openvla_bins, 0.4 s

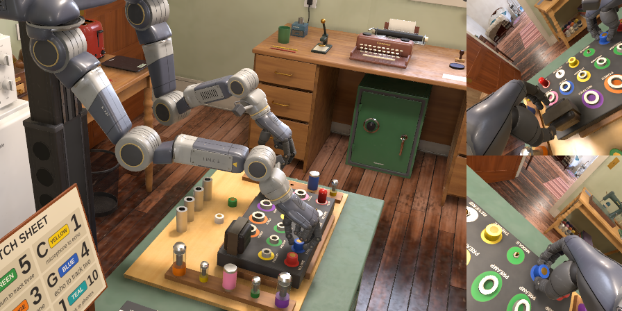R 164 213 1426, -6 88 46, 97 16 -19, 19, tips 15 28 124, 24 61 126, 6 63 125, -10 42 56, -22 42 51. L 115 15 1636, -6 89 46, -93 -22 30, 39, tips 14 -20 125, 24 -74 126, 6 -73 125, -10 -40 66, -22 -39 59. Base. Camera 1754, 6 -89 -46

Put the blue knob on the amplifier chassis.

128 124 126 128 128 128 74 127 118 130 128 135 129 128 135 129 128 128 128 128 128 128 128 128 128 128 128 128 104 128 128 128 128 128 128 128 128 128 128 128 128 128 128 128 128 128 128
